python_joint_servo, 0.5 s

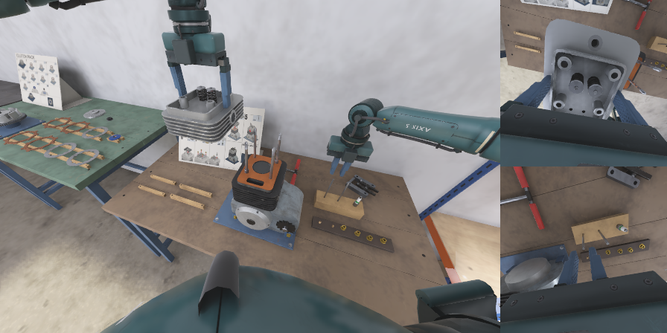R joints 95 62 -102 94 -89 83 59, 476 -356 184, 0 -1 -100, -45 -89 1, 20. L joints 125 8 -109 60 -54 97 21, 520 47 433, 0 0 -100, -46 -89 0, 106. Torso joints 349. Base. Head -7 43. Camera 113 -10 583, 73 -9 -68, -13 -99 0
right.servo_j([1.650, 1.082, -1.776, 1.643, -1.553, 1.442, 1.026])
right.gripper.move(0.020)
left.servo_j([2.179, 0.143, -1.910, 1.046, -0.939, 1.690, 0.359])
left.gripper.move(0.106)
torso.move(0.349)
base.move(0.000, 0.000, 0.000)
head.move(-0.127, 0.749)

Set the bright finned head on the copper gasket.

right.servo_j([1.652, 1.085, -1.775, 1.648, -1.554, 1.443, 1.028])
left.servo_j([2.216, -0.106, -1.854, 0.913, -0.861, 1.714, 0.498])
left.gripper.move(0.085)
head.move(-0.124, 0.749)
